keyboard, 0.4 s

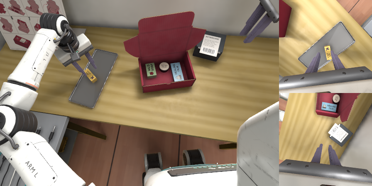R 359 440 400, 0 100 2, -12 -2 99, 26. L -279 563 363, 0 100 2, -77 1 -64, 45. Base. Camera 643, -7 92 39, 100 8 0

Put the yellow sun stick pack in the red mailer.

L> a15 f10 w3 k1 q2
